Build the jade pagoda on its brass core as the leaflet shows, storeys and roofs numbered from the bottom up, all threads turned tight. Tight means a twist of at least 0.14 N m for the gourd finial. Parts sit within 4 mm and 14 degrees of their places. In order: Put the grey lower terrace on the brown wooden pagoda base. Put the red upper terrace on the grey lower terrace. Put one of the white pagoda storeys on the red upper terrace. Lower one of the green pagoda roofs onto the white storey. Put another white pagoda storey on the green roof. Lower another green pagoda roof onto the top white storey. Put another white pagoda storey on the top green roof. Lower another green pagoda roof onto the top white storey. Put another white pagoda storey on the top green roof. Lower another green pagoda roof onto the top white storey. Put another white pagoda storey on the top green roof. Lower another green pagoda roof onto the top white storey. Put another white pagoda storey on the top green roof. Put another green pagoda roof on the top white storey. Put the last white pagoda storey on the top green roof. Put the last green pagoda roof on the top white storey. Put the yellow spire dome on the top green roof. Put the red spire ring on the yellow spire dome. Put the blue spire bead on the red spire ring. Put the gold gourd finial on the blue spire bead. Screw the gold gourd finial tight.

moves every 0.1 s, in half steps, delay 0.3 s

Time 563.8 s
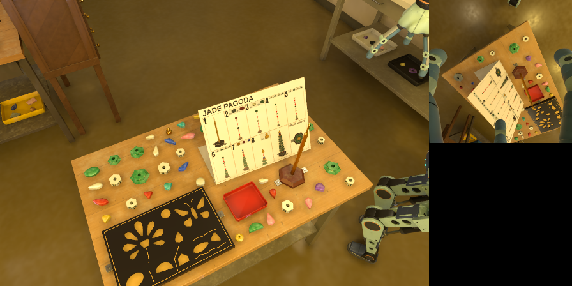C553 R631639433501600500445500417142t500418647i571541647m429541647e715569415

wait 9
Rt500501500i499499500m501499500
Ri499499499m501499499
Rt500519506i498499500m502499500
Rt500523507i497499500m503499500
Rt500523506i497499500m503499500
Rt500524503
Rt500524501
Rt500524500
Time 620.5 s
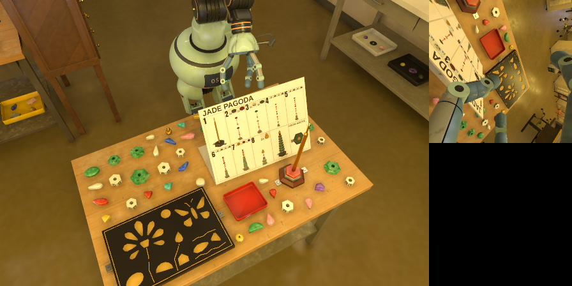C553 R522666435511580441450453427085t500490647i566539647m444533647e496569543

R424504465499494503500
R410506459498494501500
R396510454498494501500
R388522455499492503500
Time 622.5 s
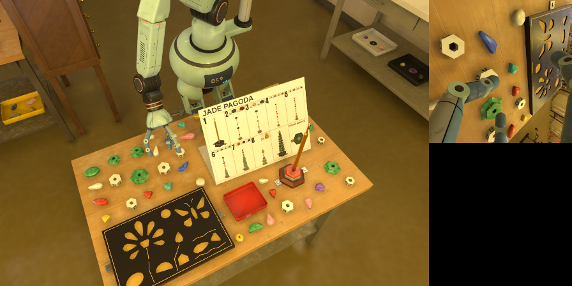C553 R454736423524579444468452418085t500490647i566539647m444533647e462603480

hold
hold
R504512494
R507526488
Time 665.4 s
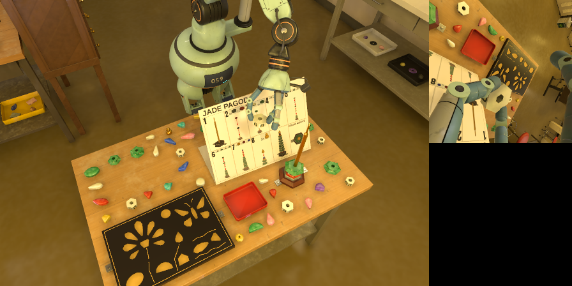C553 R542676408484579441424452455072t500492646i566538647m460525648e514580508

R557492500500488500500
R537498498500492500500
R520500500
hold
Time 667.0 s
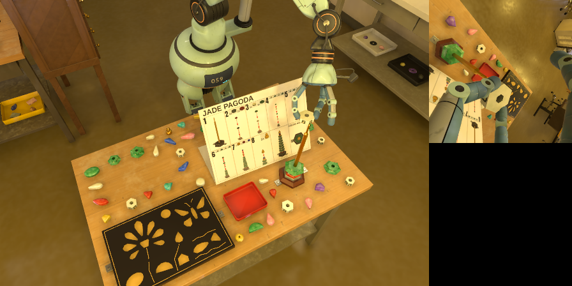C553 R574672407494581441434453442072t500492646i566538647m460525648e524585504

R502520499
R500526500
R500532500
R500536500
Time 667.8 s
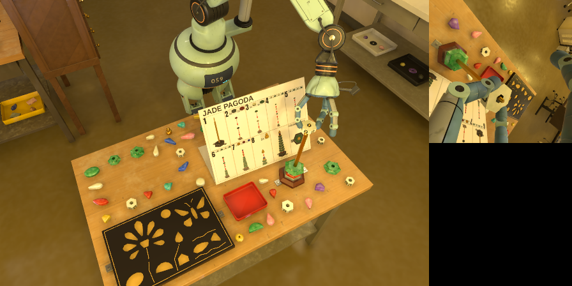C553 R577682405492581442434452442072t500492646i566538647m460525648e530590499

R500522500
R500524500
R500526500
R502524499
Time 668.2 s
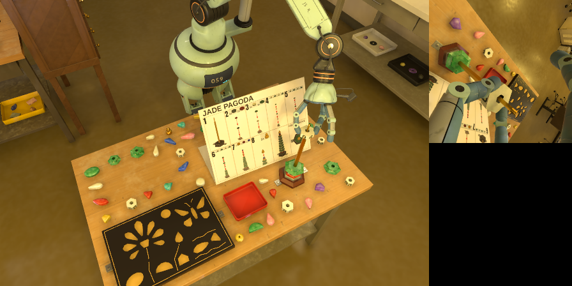C553 R577688405492581442434452442072t500492646i566538647m460525648e531592497

R502526499
R500530500
R500536500
R500544500
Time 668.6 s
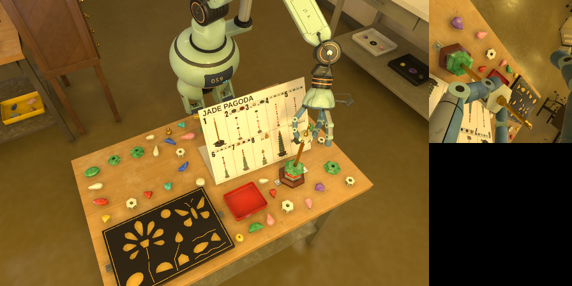C553 R577693405492581442434452442072t500492646i566538647m460525648e533594496

R502554499
R502566499
R502576499
R502580499
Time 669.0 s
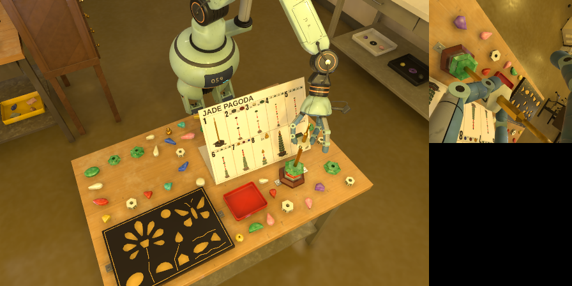C553 R577703406492581442434452442072t500492646i566538647m460525648e535598493

R502580499
R502570499
R502560499
R502546499
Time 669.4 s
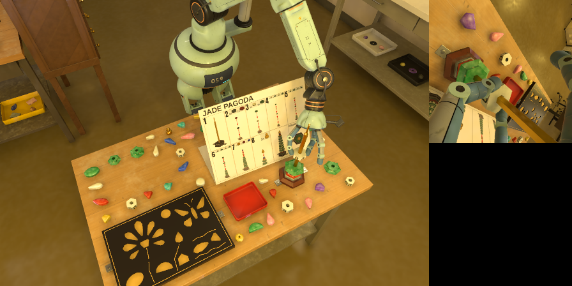C553 R577719406492581442434452442072t500492645i566538647m460525648e539606488

R501534497
R502524499
R502516499
hold
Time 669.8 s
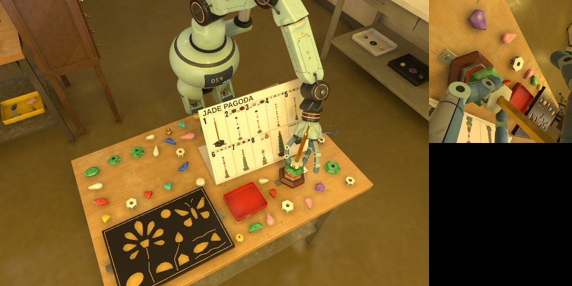C553 R577731406492581442434452442072t500493645i566538647m459525648e543614484

hold
hold
Rt500498501m509493499
R501500502t500499500m503497500
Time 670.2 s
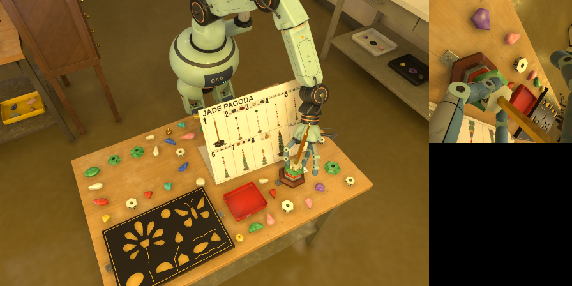C553 R577734406492581442434452442072t500493645i566538647m460526648e544616483

Ri501501500m499501500
R502496504t500498501i503502500m497502500
R502492510i502501500m497501500
R502486514t500498501i498499500
R501476522t500480503i494496500m494502499
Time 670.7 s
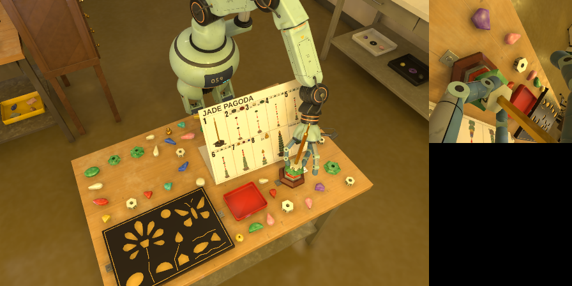C553 R577734406492581442434452442074t500491646i566539647m459526648e544616483

R503464530t500473503i492495500
R505454544502498499500t500468502i492495500
R505440557504494500500t500474499i492496500m497500500
R498424565507488501500t500481498i492495500
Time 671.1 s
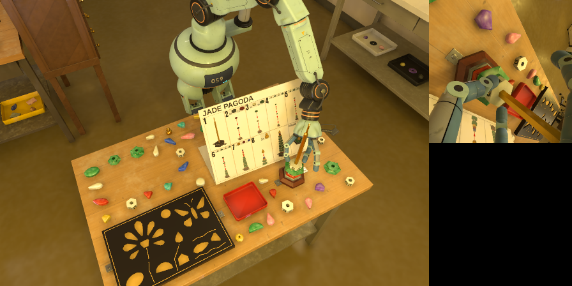C553 R578730409493581442434452442079t500486647i566538647m456528648e543612485

R492410572511484499500t500488498i492495500m499499500
R480402571513480499500t500493498i494496500
R470398567513478500500
R458398562514476502500t500498499
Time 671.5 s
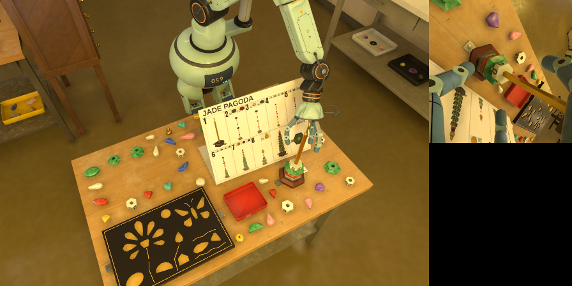C553 R578717421496582443437454438098t500451649i556532647m451529647e539600494

R448400553515476504500
R435404540515476504500t500499500
R425416524514476502500
R412426506515476504500
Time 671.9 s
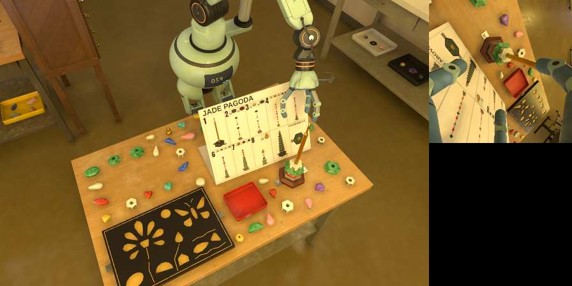C553 R572696435505587451448460424098t500444647i550529647m450528647e523582510

R405436490513478505500
R399448477511478506500
R399456468511480504500
R410464469509484505500
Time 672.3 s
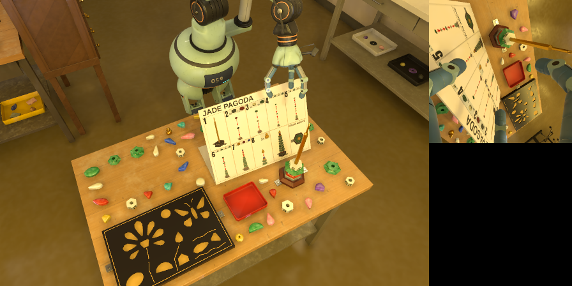C553 R556677441511591461464467413099t500443647i550529647m450528647e506572524

R427470477506488504500
R450476488504492503500
R470480497504496503500
R487488500
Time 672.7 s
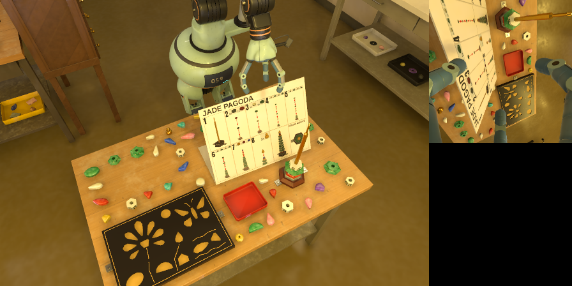C553 R536668436514594470478473406099t500443647i550529647m450528647e500571529

hold
R499500498
hold
B499500500
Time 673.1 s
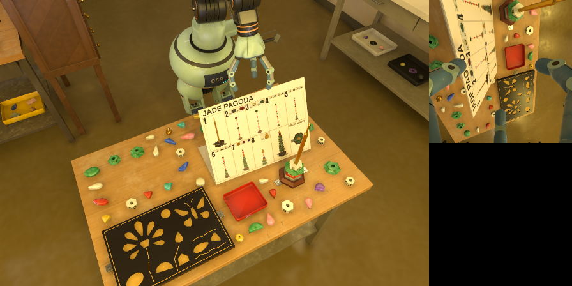C553 R528663435514595473482475405099t500443647i550529647m450528647e500571530

B492503500
B478507500
B464511499
B453514499
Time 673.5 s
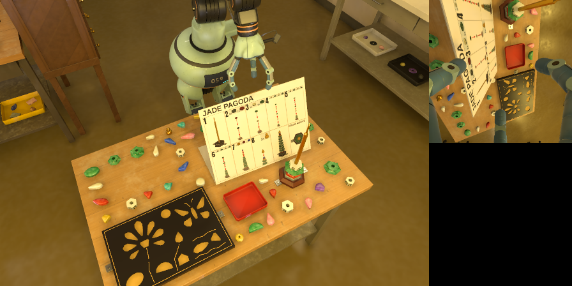C553 R528664435514595473482475405099t500443647i550529647m450528647e499571530

B448516499
B449516499
B455514499
B467510499
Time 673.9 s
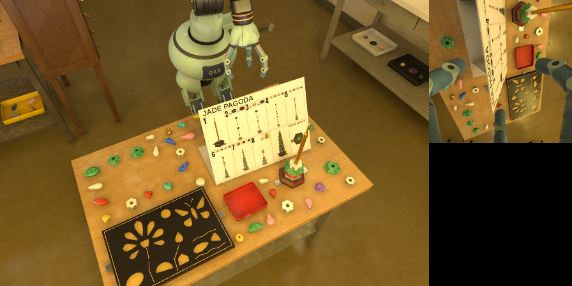C553 R525663452514595473482475405099t500443647i550529647m450528647e497571544

B481506499
hold
hold
hold
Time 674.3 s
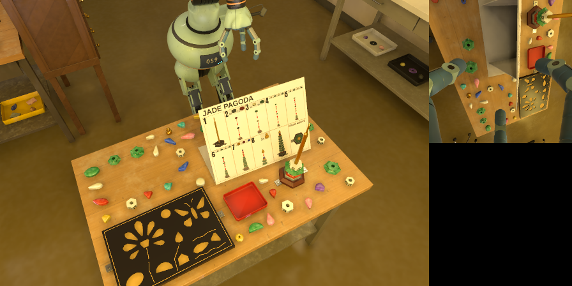C553 R521663471514595472481475405099t500443647i550529647m450528647e493571564

hold
hold
hold
hold
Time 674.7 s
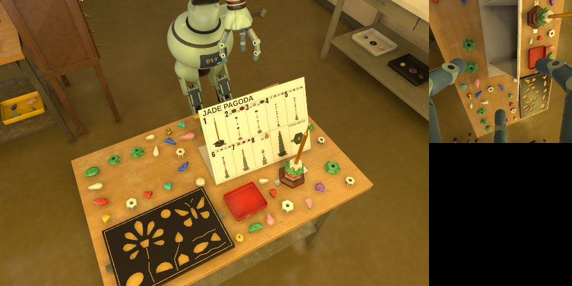C553 R521664470513595473481475405099t500443647i550529647m450528647e493571566

R495516498501498502500t500505500i496498500m503498500
R486534498503494501500t500512500i490494500m510495500
R479556497505490502500i490494500m510495500
R472578493506486504500t500508500i490494498m510494498
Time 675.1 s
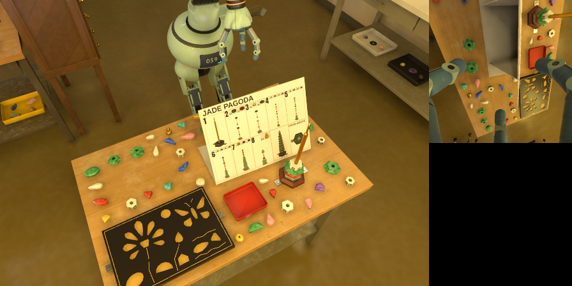C553 R521664470513595473481475405099t500443647i550529647m450528647e493571566

R467600491509480505500t500509494i489494492m510494492
R461616492511476508500t500511490i490494489m510494489
R458624491511472510500t500511488i495498494m504497494
R456628492511470510500t500505494i496498494m504498494
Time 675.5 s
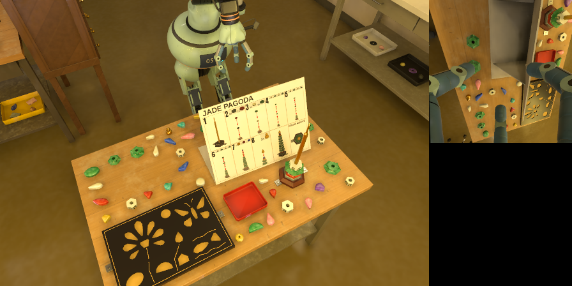C553 R516678469514597478491479403074t500455647i539522646m461522646e494572559

R456626492512470512500m503499496
R456624492510470513500
R454622491508472512500t500500499
R453614494508474512500t500501500m500499500
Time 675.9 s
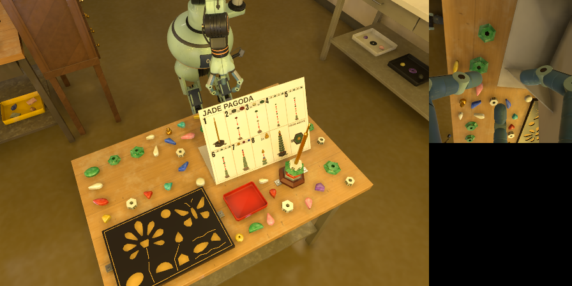C553 R508702468511599488510487401054t500466635i531518637m469518637e495580539

R455596493505480511500t500501502i496498498m504497498
R462578494503484507500t500499502i500500499m499500500
R469554495503490505500t500500499m500500499
R477534498500494504500t500501497m498501501
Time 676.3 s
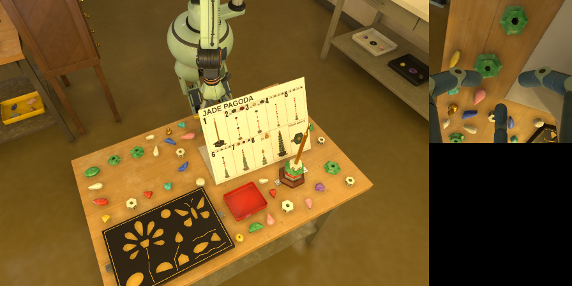C553 R497731467503600499534498406050t500466635i528517634m472516634e495594518

R488516499
hold
hold
hold
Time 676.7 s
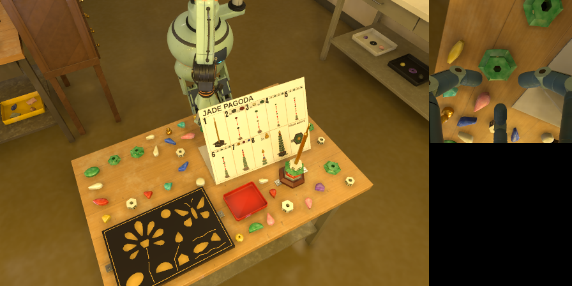C553 R490742466500600500541500409049t500467635i528516633m472516633e492603510

hold
R499516503
R500532504
R500538504500498500500
R500538504
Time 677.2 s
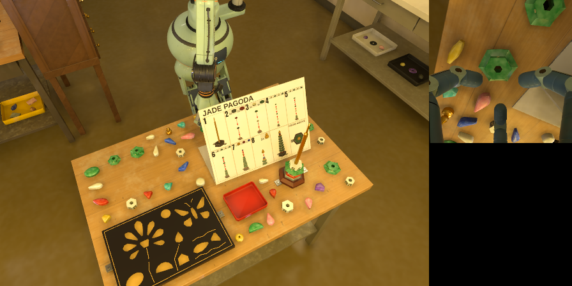C553 R490742466500600500540500409049t500467634i528516633m472516634e492603509

R499534503
R500528500
R500522500
R500516500
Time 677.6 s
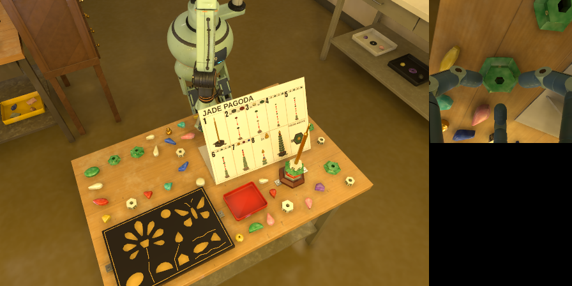C553 R490750467500600500541500409049t500467634i528516633m472516634e493608506

R500512500
R501510502
hold
hold
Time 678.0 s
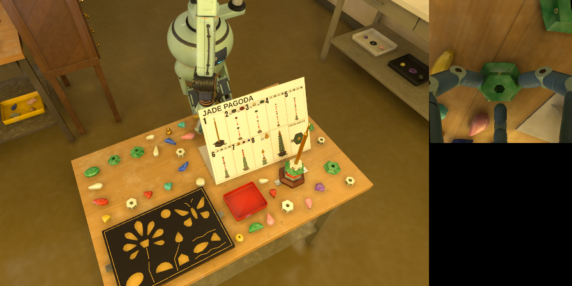C553 R490755467500600500541500409049t500467634i528516633m472516634e493612503

hold
Rt500505499i496497500m504498499
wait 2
Ri495497499m505497499
Ri495497499m505497499
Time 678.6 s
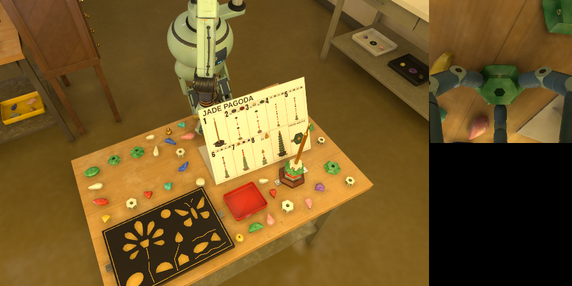C553 R490755467500600500541500409048t500468634i528516633m472516634e493613502

Rt500508500i495497500m502499500
Rt500504499i498499499m502499499
Rt500506498i495498497m505497497
R499502498t500505496i493496495m508495495
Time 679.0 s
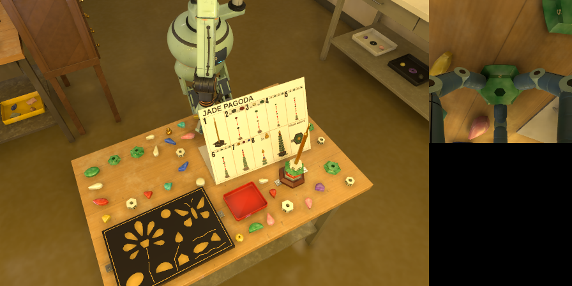C553 R490755467500600500541500409039t500472633i523513633m477514633e493613502

Rt500504497i495496496m506496496
R500496500t500504498
R500488500
R500478500i495497498m505497498
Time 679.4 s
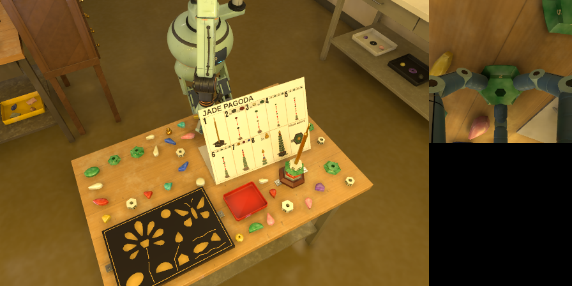C553 R490755467500600500541500409037t500474633i522513633m477514633e493613502

R500468500
R503454501
R505436502500496500500t500505498i494497497m506496497
R515418499500492500500t500506497i493496496m507495496
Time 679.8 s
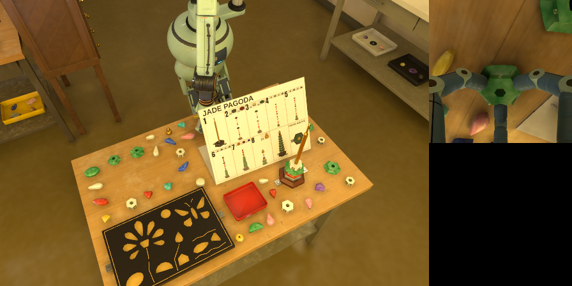C553 R490753467500600500541500409037t500474633i522513632m477514632e493611504

R529402502502490499500i492496496
R544396504503486501500
R557392504501484502500
R569394505500484500500m508496496
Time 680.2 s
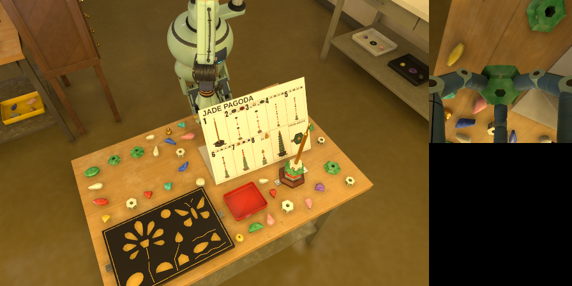C553 R492740467500600499544499410036t500474633i522513632m477514632e493601511

R575396504502482499500
R578400505502482499500
R580402506502482499500
R580404506502482499500
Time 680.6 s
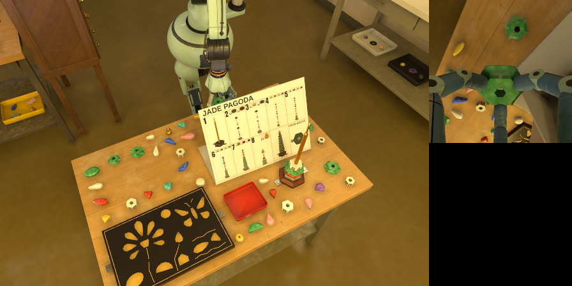C553 R504717468500600499554500416036t500474632i522513632m477513632e498589526

R581406504502482499500
R580410505500482500500
R576414506500484500500
R569420505501488497500
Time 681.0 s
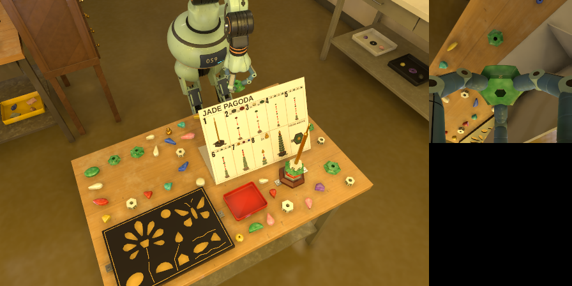C553 R521695469500600500565500424036t500474632i522513632m477514632e501582537

R556432502501490497500
R540448501
R528464502502496499500
R514480502
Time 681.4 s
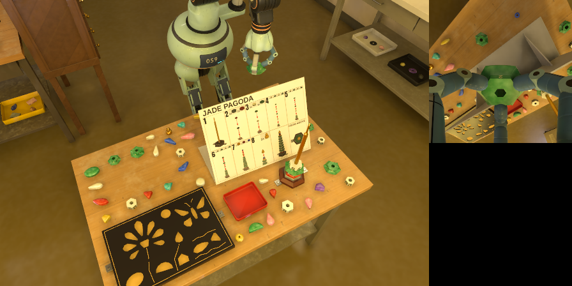C553 R537676470500600500573500432036t500474632i522513632m477514632e504579543

R506492499500498500500
hold
hold
B501499500
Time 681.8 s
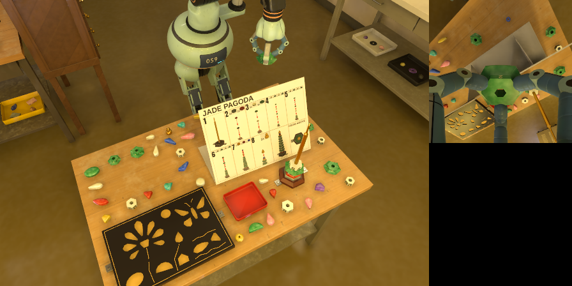C553 R543668471500600500575500434036t500474632i522513632m477514632e505579544

B506496500
B516490500
B528483500
B538476499
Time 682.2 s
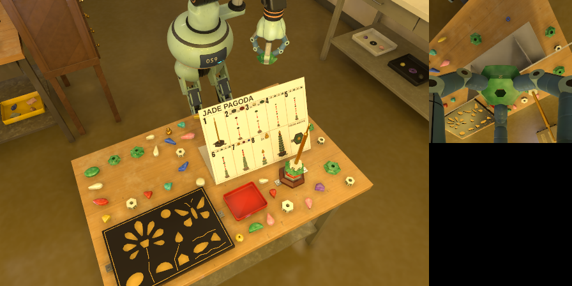C553 R544667470500600500576500435036t500474632i522513632m477514632e505579544

B545472499
B549469499
B552467499
B552467499
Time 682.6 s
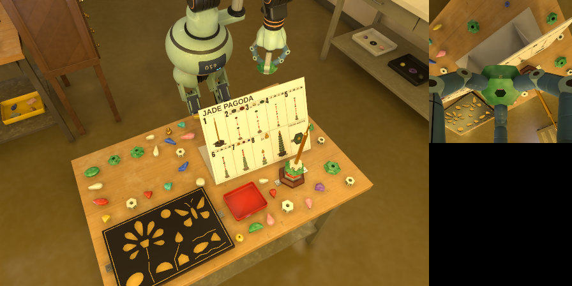C553 R542667455500600500576500435036t500474632i522513632m477514632e504579532

B549469499
B542473499
B533479500
B524485500
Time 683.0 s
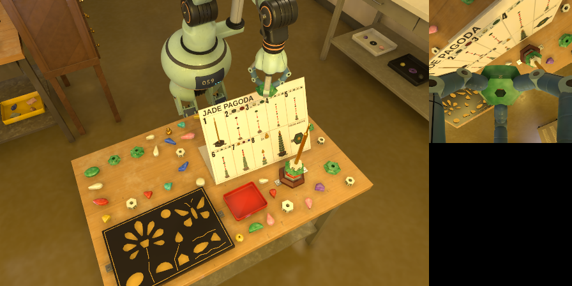C553 R539668428500600500576500434036t500474632i522513632m477514632e502579505

B512493500
hold
hold
hold
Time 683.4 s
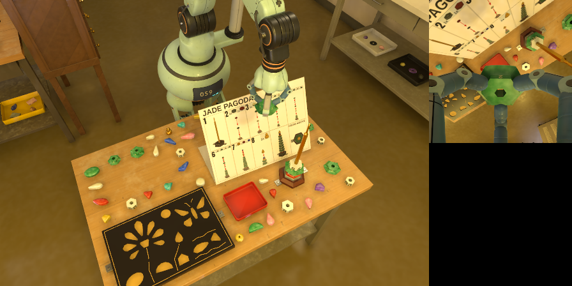C553 R538668412500600500575500434036t500474632i522513632m477514632e500579487

R499500498
hold
hold
hold
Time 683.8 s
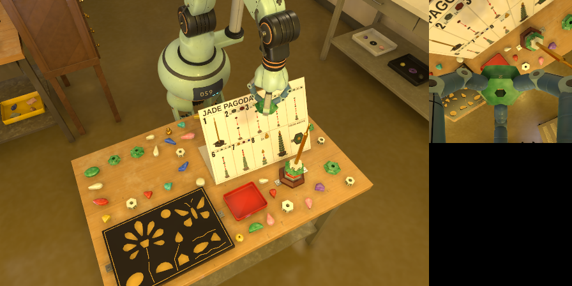C553 R538667413500600500575500434036t500474632i522513632m477514632e500579486

R513502494500498500500
R530506484
R549508473500494500500
R564510463500492500500
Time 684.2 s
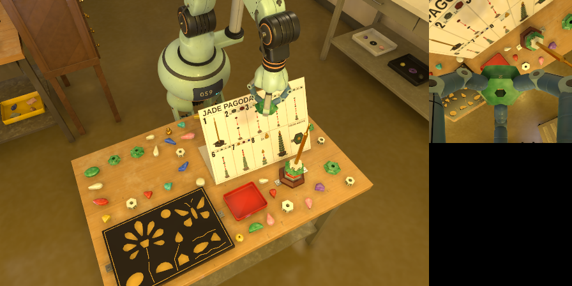C553 R538667412500600500576500434036t500474632i522513632m477514632e500579486

R582514453500488500500
R591516448499486498500
R588516456499488498500
R574514470497492499500
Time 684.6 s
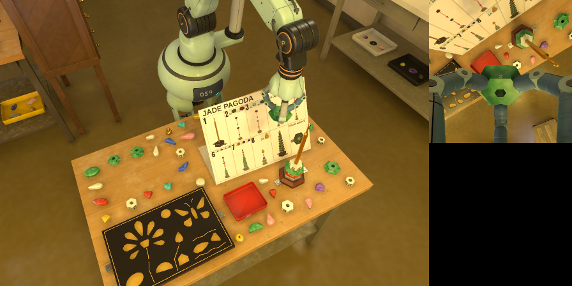C553 R550669406499600500579501438036t500474632i522513632m477514632e506584479

R554510483497494499500
R536506496499496498500
R518502500
hold
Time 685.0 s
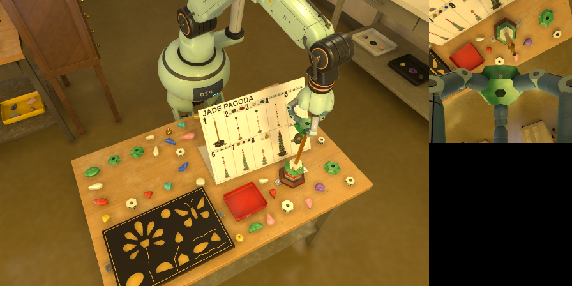C553 R568673397499600500583501445036t500474632i522513632m477514632e517596468

R500500500
hold
R501500502
R501502513
R502506523501500502500
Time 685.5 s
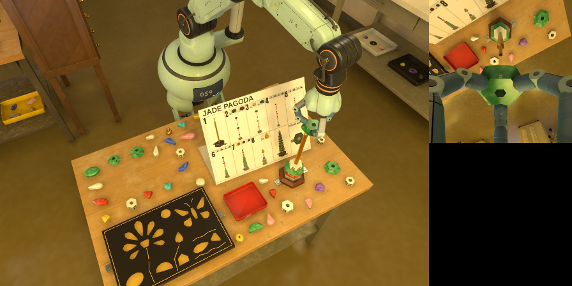C553 R571673397500600500584500446036t500474632i522513632m477514632e520599467

R502508532
R502510537501500502500
R502514528501500502500
R502516519
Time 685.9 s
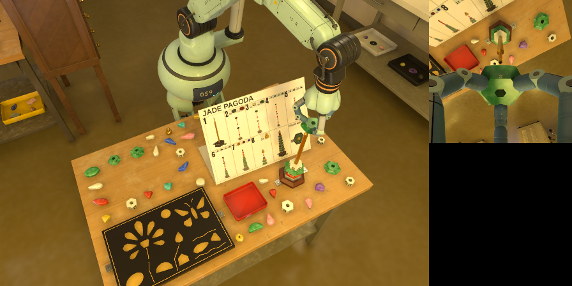C553 R571675401499600500584501446036t500474632i522513632m477514632e520598468

R502518508
R499518503
R499524498
R499528498
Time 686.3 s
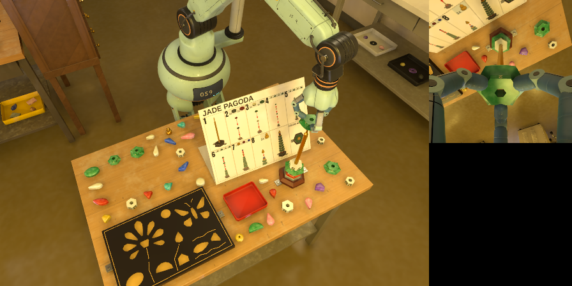C553 R572678406499600500584501446036t500474632i522513632m477514632e519595472

R500534500
R500536500
R500532500
R500526500
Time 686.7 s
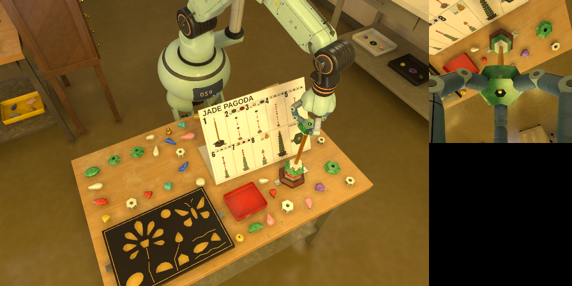C553 R572683406498600501584502446036t500474632i522513632m477514632e520596471

R500518500
R502512499
Ri493497497
hold
